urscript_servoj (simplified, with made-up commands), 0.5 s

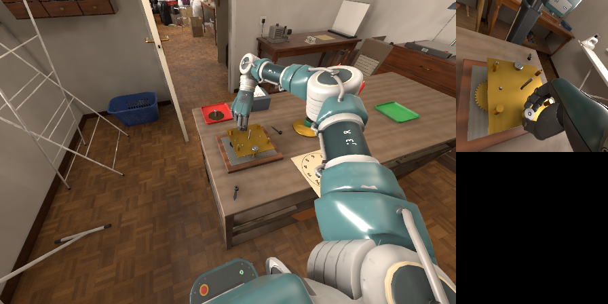R joints 99 36 -114 50 -44 105 52, 570 -264 931, -1 0 -100, -76 65 0, 16, tips 15 29 124, 25 59 126, 6 62 125, -10 42 56, -22 42 51. Torso joints 640. Base. Head -20 50. Camera 126 -30 1356, 60 -22 -77, -34 -94 0
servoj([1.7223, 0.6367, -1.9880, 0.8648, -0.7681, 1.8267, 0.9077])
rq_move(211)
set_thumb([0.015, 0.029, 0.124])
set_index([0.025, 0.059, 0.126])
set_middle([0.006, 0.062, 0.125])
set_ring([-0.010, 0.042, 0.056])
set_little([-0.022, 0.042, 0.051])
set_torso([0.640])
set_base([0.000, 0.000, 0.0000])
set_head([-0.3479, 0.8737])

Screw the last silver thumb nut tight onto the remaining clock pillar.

servoj([1.8200, 0.9710, -2.0034, 1.3079, -0.7368, 1.1858, 1.7970])
rq_move(250)
set_thumb([0.015, 0.037, 0.123])
set_index([0.024, 0.054, 0.125])
set_middle([0.006, 0.057, 0.123])
set_ring([-0.010, 0.043, 0.056])
set_little([-0.021, 0.041, 0.051])
set_base([0.000, 0.000, 0.0004])
